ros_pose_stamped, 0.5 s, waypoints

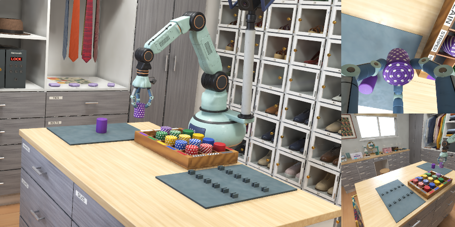R 477 14 164, 0 0 -100, 27 96 0, 47, tips 0 -31 146, 27 16 146, -27 16 146. Base. Camera 1680 1921 601, -58 -79 -20, -81 57 10
pose: {position: {x: 0.4766, y: 0.0136, z: 0.1643}, orientation: {x: -0.135, y: -0.991, z: 0.001, w: 0.001}}
gripper: {position: 0.0471}
thumb: {thumb_x: 0.0000, thumb_y: -0.0312, thumb_z: 0.1456}
index: {index_x: 0.0273, index_y: 0.0163, index_z: 0.1461}
middle: {middle_x: -0.0273, middle_y: 0.0160, middle_z: 0.1459}
base: {forward: 0.0000, left: 0.0000, turn_left: 0.000}

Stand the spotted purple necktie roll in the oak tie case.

pose: {position: {x: 0.4915, y: 0.1685, z: 0.1514}, orientation: {x: -0.134, y: -0.991, z: -0.001, w: 0.002}}
gripper: {position: 0.0324}
thumb: {thumb_x: 0.0000, thumb_y: -0.0094, thumb_z: 0.1359}
index: {index_x: -0.0014, index_y: -0.0005, index_z: 0.1307}
middle: {middle_x: 0.0008, middle_y: -0.0010, middle_z: 0.1319}
base: {forward: 0.0001, left: 0.0000, turn_left: 0.000}
